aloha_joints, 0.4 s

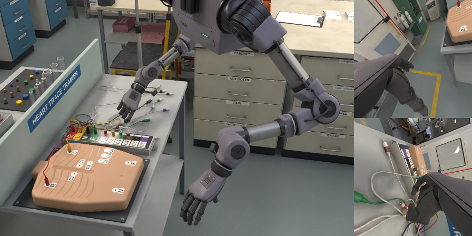R joints -46 19 118 48 -20 -84, 249 -300 50, 52 -22 -83, 55 82 12, 11, tips 16 28 109, 22 64 109, 5 44 75, -11 40 66, -27 37 60. L joints -34 37 124 15 -50 26, 329 383 141, 0 0 -100, -100 0 0, 96, tips 15 12 123, 26 -105 124, 5 -106 125, -16 -106 122, -40 -102 103. Torso joints 616. Base. Camera 852 1061 1044, -45 -69 -56, -83 55 -1
[-0.600, 0.651, 2.166, 0.254, -0.874, 0.460, 1.00, 0.015, 0.012, 0.123, 0.026, -0.105, 0.124, 0.005, -0.106, 0.125, -0.016, -0.106, 0.122, -0.040, -0.102, 0.103, -0.810, 0.332, 2.052, 0.841, -0.348, -1.458, 0.11, 0.016, 0.028, 0.109, 0.022, 0.064, 0.109, 0.005, 0.044, 0.075, -0.011, 0.040, 0.066, -0.027, 0.037, 0.060, 0.616, 0.000, 0.000, 0.000]

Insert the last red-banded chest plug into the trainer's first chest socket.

[-0.600, 0.652, 2.166, 0.255, -0.873, 0.460, 1.00, 0.015, 0.012, 0.123, 0.026, -0.105, 0.124, 0.005, -0.106, 0.125, -0.016, -0.106, 0.122, -0.040, -0.102, 0.103, -0.784, 0.332, 2.016, 0.880, -0.349, -1.496, 0.11, 0.016, 0.028, 0.109, 0.023, 0.064, 0.110, 0.005, 0.043, 0.075, -0.012, 0.040, 0.066, -0.027, 0.037, 0.059, 0.616, 0.000, 0.000, 0.000]
